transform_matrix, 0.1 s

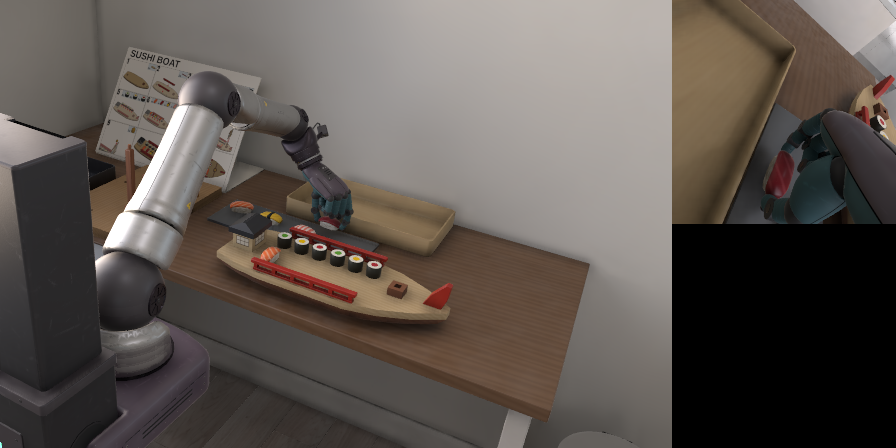R 676 -27 42, 0 0 -100, -3 -100 0, 31, tips 15 15 124, 15 79 125, 7 44 69, -10 40 62, -22 40 56. Base. Camera -534 -589 721, 81 37 -46, 46 -88 10
matrix: 1.000 -0.027 0.000 0.676 -0.027 -1.000 0.000 -0.027 0.000 0.000 -1.000 0.042; gripper: 0.031; thumb: 0.015 0.015 0.124; index: 0.015 0.079 0.125; middle: 0.007 0.044 0.069; ring: -0.010 0.040 0.062; little: -0.022 0.040 0.056
base: 0.000 0.000 0.000

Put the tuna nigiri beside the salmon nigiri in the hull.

matrix: 1.000 -0.030 -0.002 0.656 -0.030 -1.000 0.000 -0.056 -0.002 0.000 -1.000 0.047; gripper: 0.016; thumb: 0.016 0.019 0.124; index: 0.015 0.075 0.125; ring: -0.010 0.041 0.061; little: -0.021 0.040 0.056
